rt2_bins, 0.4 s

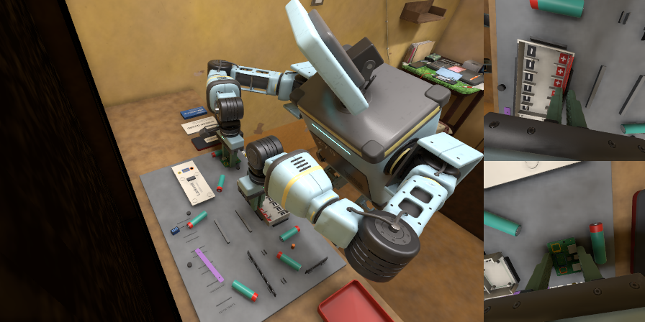R 425 -199 848, 0 0 -100, 2 -100 0, 43. L 450 25 859, 0 -1 -100, 100 2 0, 9. Base. Camera 754 408 1483, -39 -62 -68, -87 49 5

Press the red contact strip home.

0 126 152 151 128 128 128 172 141 151 152 128 128 128 226 128 128 128
